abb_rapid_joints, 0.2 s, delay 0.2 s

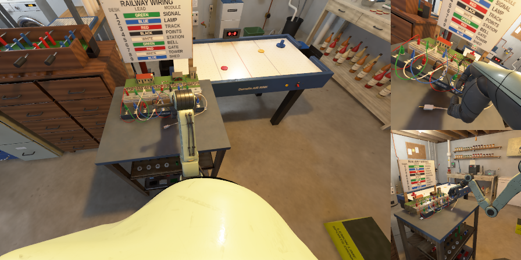R joints -19 22 123 8 -102 9, 591 234 99, 3 21 -98, 95 29 9, 11, tips 22 35 129, 23 77 131, 8 52 90, -14 48 80. Torso joints 548. Base. Camera 101 15 668, 57 12 -81, 20 -98 0
MoveAbsJ [-18.7,22.0,123.3,7.6,-102.0,9.5], vmax, fine, tool0;
g_MoveTo 10.6;
Set_thumb [22.3,35.1,128.8];
Set_index [23.3,77.5,130.5];
Set_middle [7.9,52.1,89.7];
Set_ring [-13.5,48.3,79.7];
Set_torso [548.1];
Set_base [0.0,0.0,0.0];

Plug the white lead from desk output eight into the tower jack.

MoveAbsJ [-12.7,15.0,119.1,21.6,-92.8,18.4], vmax, fine, tool0;
Set_thumb [22.9,34.4,128.8];
Set_index [23.1,77.4,130.0];
Set_middle [7.9,52.1,89.9];
Set_ring [-13.5,48.3,79.8];
Set_base [-0.1,0.0,0.0];
